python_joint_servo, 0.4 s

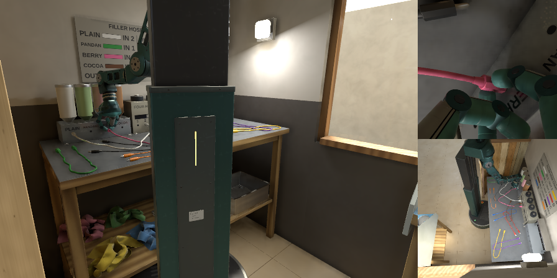R joints -38 22 64 5 -102 17, 434 269 49, 37 15 -92, 85 34 40, 21, tips 0 29 106, 12 7 150, -11 7 149. Torso joints 792. Base. Camera -789 168 298, 92 -31 -25, -32 -95 1
arm.servo_j([-0.665, 0.382, 1.116, 0.086, -1.776, 0.292])
arm.gripper.move(0.021)
arm.move_thumb(0.000, 0.029, 0.106)
arm.move_index(0.012, 0.007, 0.150)
arm.move_middle(-0.011, 0.007, 0.149)
torso.move(0.792)
base.move(0.000, 0.000, 0.000)

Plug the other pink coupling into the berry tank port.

arm.servo_j([-0.666, 0.379, 1.119, 0.085, -1.774, 0.294])
arm.gripper.move(0.015)
arm.move_index(-0.005, -0.003, 0.137)
arm.move_middle(0.007, -0.004, 0.137)
